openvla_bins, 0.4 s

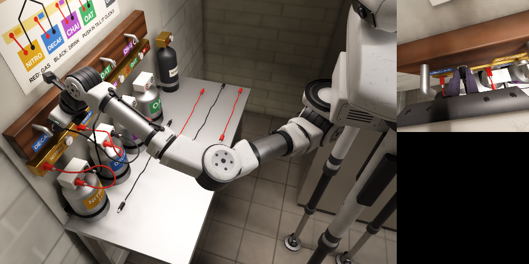R -393 -20 842, -58 41 70, 31 -68 66, 14. Base. Camera 987, -4 -69 -73

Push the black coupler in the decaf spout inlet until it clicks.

128 128 128 128 128 128 63 128 128 128
